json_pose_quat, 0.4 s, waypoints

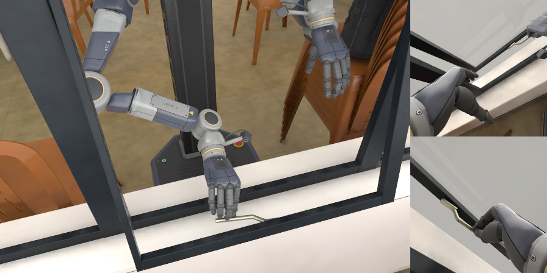R 568 -60 687, 56 -12 -82, 83 9 56, 0, tips 12 43 123, 21 48 125, 3 53 126, -13 47 122, -28 49 109. L 357 255 864, 0 0 -100, -100 0 0, 96, tips 15 12 123, 21 -106 124, 4 -106 125, -13 -107 122, -28 -104 102. Camera 1018 -199 1382, -72 14 -68, 25 97 -6
{"right": {"position": [0.568, -0.060, 0.687], "rotation": [0.258, 0.656, 0.692, 0.157], "gripper": 0.000, "thumb": [0.012, 0.043, 0.123], "index": [0.021, 0.048, 0.125], "middle": [0.003, 0.053, 0.126], "ring": [-0.013, 0.047, 0.122], "little": [-0.028, 0.049, 0.109]}, "left": {"position": [0.357, 0.255, 0.864], "rotation": [0.001, 0.707, -0.707, 0.000], "gripper": 0.096, "thumb": [0.015, 0.012, 0.123], "index": [0.021, -0.106, 0.124], "middle": [0.004, -0.106, 0.125], "ring": [-0.013, -0.107, 0.122], "little": [-0.028, -0.104, 0.102]}}

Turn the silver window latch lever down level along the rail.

{"right": {"position": [0.573, -0.065, 0.665], "rotation": [0.182, 0.678, 0.680, 0.211], "thumb": [0.015, 0.047, 0.122], "index": [0.020, 0.043, 0.123], "middle": [0.003, 0.049, 0.125], "ring": [-0.012, 0.047, 0.122]}, "left": {"position": [0.358, 0.255, 0.864]}}
